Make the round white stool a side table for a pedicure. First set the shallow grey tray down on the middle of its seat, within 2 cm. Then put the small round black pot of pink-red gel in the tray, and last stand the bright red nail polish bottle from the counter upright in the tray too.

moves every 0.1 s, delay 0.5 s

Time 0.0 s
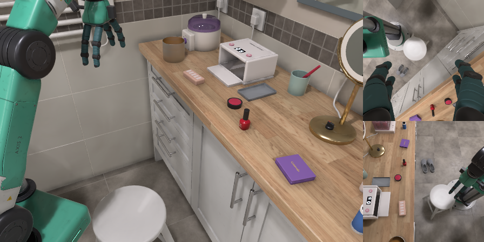C537 R447586451500600500534500594126t518426647i518574647m482574647r482426647e420561391

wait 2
Re499496498
R500501500e498491495
Re497486493
Re497483492
Re496481491
Re496478491
Re496476491
Re496474491
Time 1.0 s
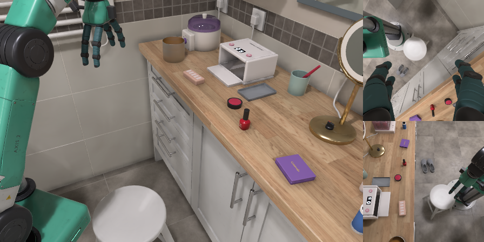C537 R447586451500600500534500594126t518426647i518574647m482574647r482426647e419558390

Re496474492
Re497473492
Re497473493
Re498473494
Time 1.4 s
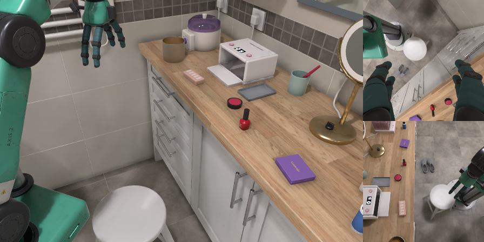C537 R447586451500600500534500594126t518426647i518574647m482574647r482426647e418550386

Re498474495
Re498475496
Re499476497
Re499476498
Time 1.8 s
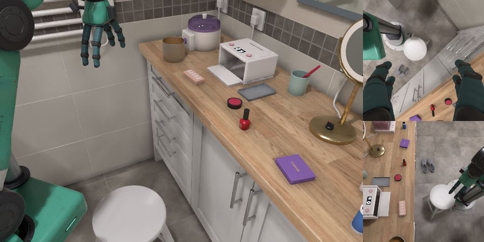C537 R447586451500600500534500594126t518426647i518574647m482574647r482426647e417543384

Re499476499
Re500476499
Re500478500
Re500482500
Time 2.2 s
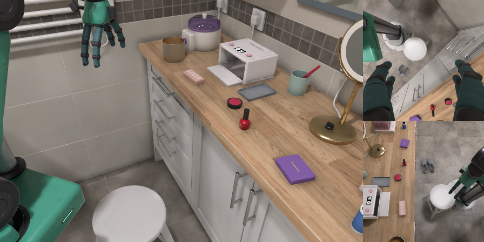C537 R447586451500600500534500594126t518426647i518574647m482574647r482426647e416530382

Re500486500
R500499500e500489500
Re500490500
hold
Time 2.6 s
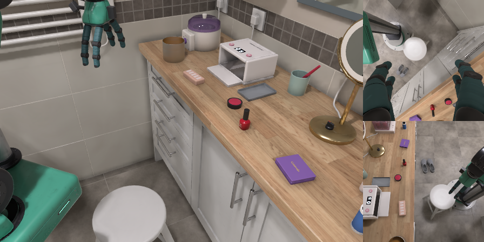C537 R447586451500600500534500594126t518426647i518574647m482574647r482426647e416521382

hold
hold
hold
hold
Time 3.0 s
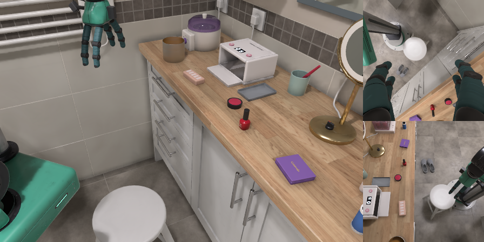C537 R447586451500600500534500594126t518426647i518574647m482574647r482426647e416516382

R509501502503504501500t500512500i500488500m500488500r500512500
R519502505506508502500
R532504508509513502500t500511500i500489500m500489500r500511500
R540505510512517503500t500507499i500490499m500490499r500510499
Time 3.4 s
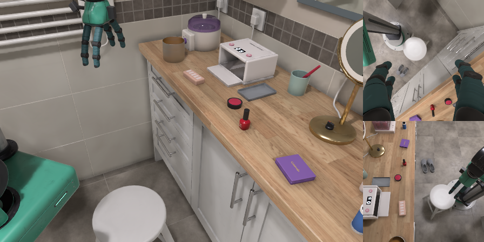C537 R447586451500600500534500594126t518426647i518574647m482574647r482426647e416516382

R548507512515520503500t500506500i500496500m500496500r500504500
R554508512517523504500t500505500i500496500m500496500r500504500
R557508513518524504500t500499501i500495501m500495501r500505501
R558508514518525503500t500508501i500478500m500478500r500522500
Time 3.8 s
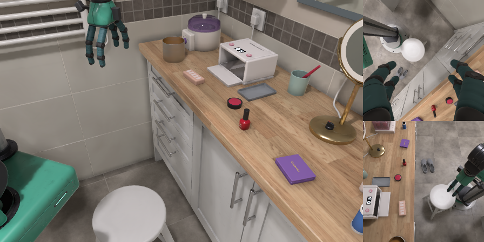C537 R453587453499600507543494590108t518438647i518562647m482562647r482438647e419516382

R558508513518525503500t500502500i500498500m500498500r500502500
R558508513519525503500t500506500i500494500m500494500r500506500
R559508513519525503500t500498499i500510499m500510499r500490499
R558509513519525503500
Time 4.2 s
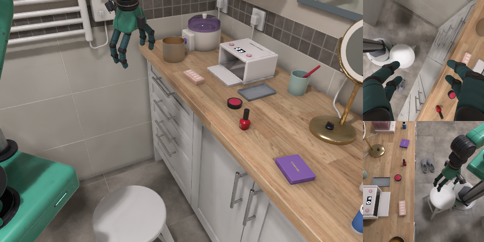C537 R473590458499596528568480571096t518444647i518556647m482556647r482444647e428518381

R558510513518525502500
R557510513518526502500
R556511513518526502500
R556512513518526502500
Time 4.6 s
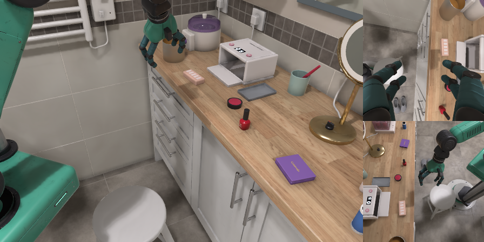C537 R496593463508587549587470538084t518448647i518548647m482548647r482452647e438522381

R557515513518527502500
R556516513517527501500
R555519513517528501500
R553522513517529501500
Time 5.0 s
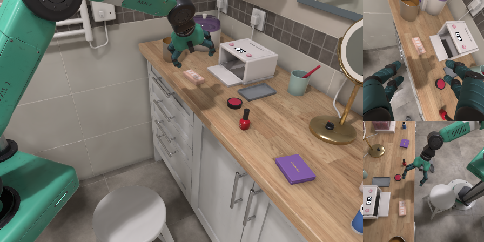C537 R519596468525574563595468499092t518446647i518554647m482554647r482446647e447529383

R551527513516529501500
R547530512515529500500
R539533511513527500500
R531533510511524501500
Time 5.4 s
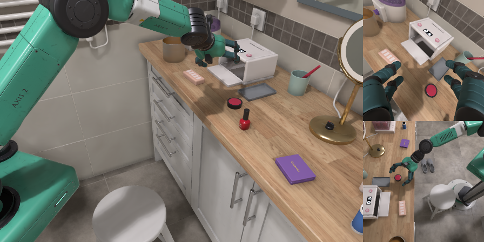C537 R542602472547559565588475459092t518446647i518554647m482554647r482446647e456539387

R523530510510520501500
R519527508508517501500
R514522506507513500500
R509517503505510500500
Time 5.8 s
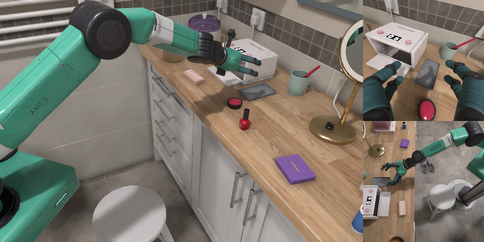C537 R561613474569548554566488426092t518446647i518554647m482554647r482446647e463554396

R505509501503506499500
R502503501
hold
hold
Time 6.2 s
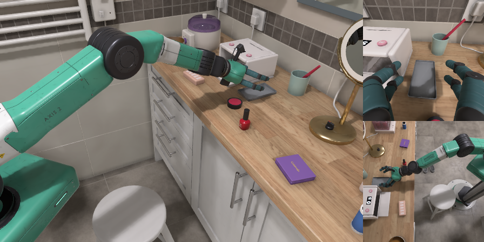C537 R569624476580544541547498412092t518446647i518554647m482554647r482446646e467569404

hold
R502501499500500501500t500495500i500505500m500505500r500495500
R505503498499500501500
R508506499499500502500
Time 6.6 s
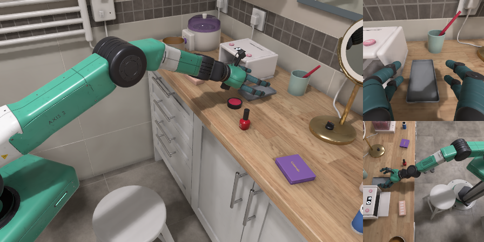C537 R571626476582542538542500409092t518446647i518554647m482554647r482446647e467573405

R509509500
R510510502499500502500
R509510504
R507510504
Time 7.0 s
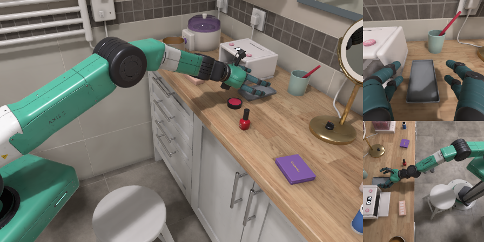C537 R572626476582543538542500409099t518442647i518557647m482557647r482443647e467574405

R505509503
R504505502
R503503502
hold
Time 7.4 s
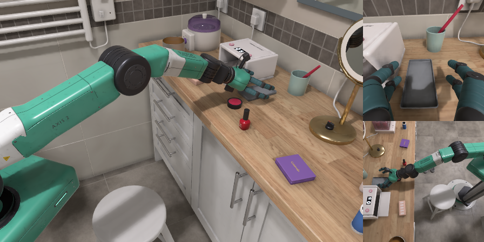C537 R575630477581545537542500409101t518441647i518558647m482558647r482442647e470581405

hold
hold
Rt500513500i500488500m500488500r500512500
hold
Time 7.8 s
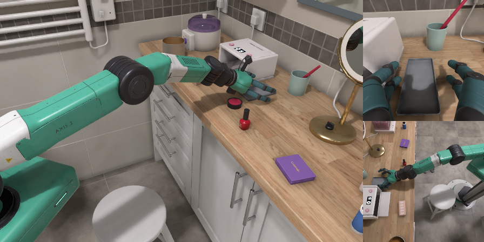C537 R577633478581545537542500409101t518441647i518558647m482558647r482442647e471586406

Rt500511500i500488500m500488500r500512500
Rt500505500i500495500m500495500r500505500
Ri500495500m500495500r500505500
Rt500503500i500496500m500496500r500504500
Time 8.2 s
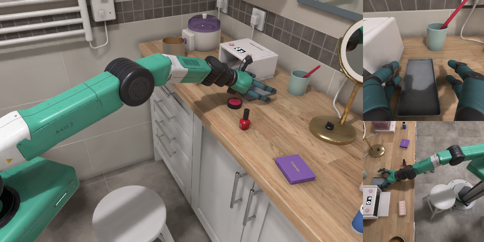C537 R577633478581545537542500409097t518443647i518557647m482557647r482443647e471587406

Rt500496500i500494500m500494500r500506500
Rt500501500i500488499m500488499r500512499
Rt500507500i500482498m500480498r500520498
Rt500511499i500481497m500477497r500523497
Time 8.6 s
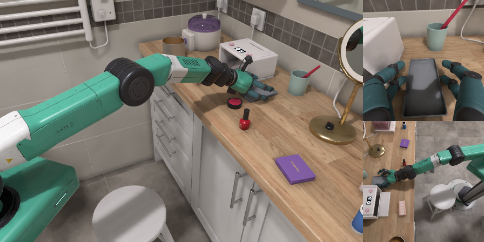C537 R577633478581545537542500409074t518455647i518545647m482545647r482454647e471587406

Rt500501500i500508501m500499500r500501500
Rt500497500
hold
Ri500507500r500503500
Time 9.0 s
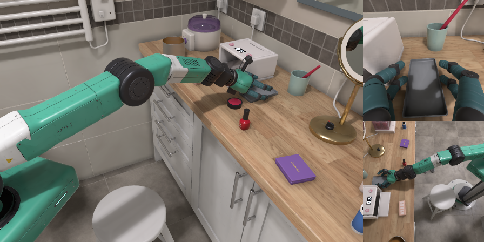C537 R577633478581545537542500409061t518456647i518534646m482543647r482457646e471587406

hold
Rm500497500
Rr500504500
Rm500496500
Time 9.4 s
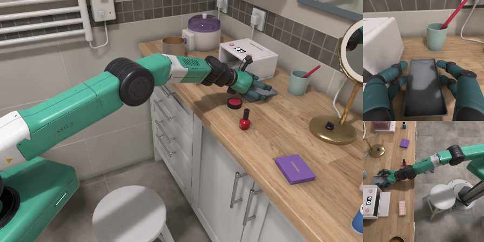C537 R577633478581545537542500409065t518458647i518540647m482544647r482456647e471587406

Rr500505500
hold
Rm500495500r500505500
hold
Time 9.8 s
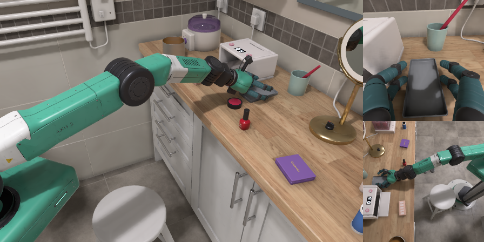C537 R577633478581545537542500409068t518458647i518542647m482544647r482456647e471587406

R500496500r500506500
R500491500500499500500
R500483500m500494500
R500478499r500506500
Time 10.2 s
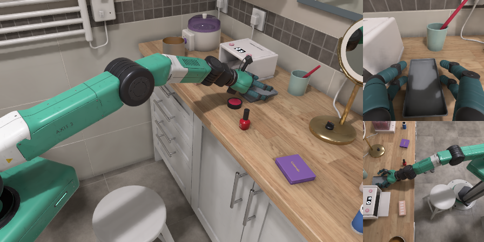C537 R577633478581545537542500409068t518458647i518542647m482544647r482456647e471587406

R500476500
R500478500m500493500r500507500
R500486500
hold
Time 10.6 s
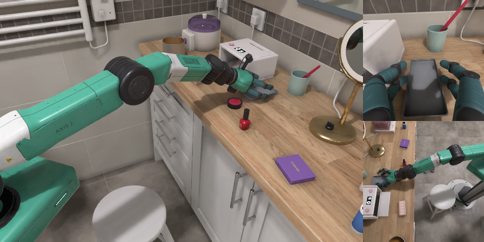C537 R577630478581545538542500409068t518458647i518542647m482544647r482457647e471585406

hold
Rm500492500r500508500
Rm500492499
Rr500508499
